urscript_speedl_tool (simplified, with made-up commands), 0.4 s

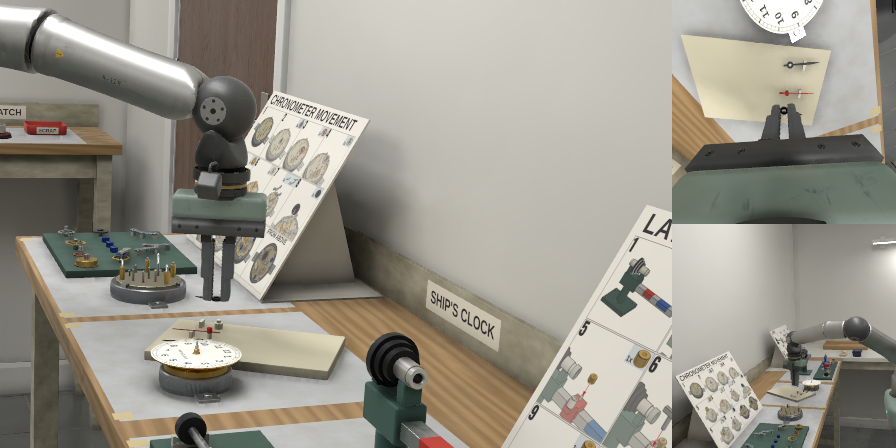R -124 360 1333, 0 100 0, -100 0 -3, 10. Camera 431, 1 20 98, 100 -6 0

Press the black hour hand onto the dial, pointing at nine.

speedl(in_tool([0.244, 0.007, -0.006, 0.00, -0.01, 1.42]), a=5)
rq_move(255)
